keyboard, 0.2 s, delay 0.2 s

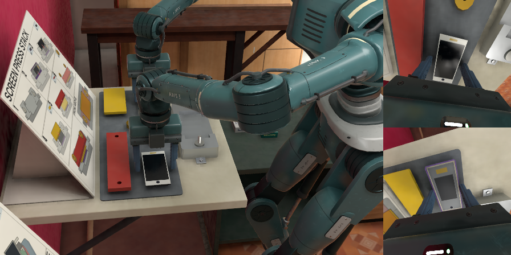R -93 732 1214, 0 100 1, 99 0 16, 59. L -58 734 920, 0 100 0, 99 0 16, 70. Base. Camera 759, 2 57 82, 100 -3 0

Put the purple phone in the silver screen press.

R> d11 r27 s12 l1 x9
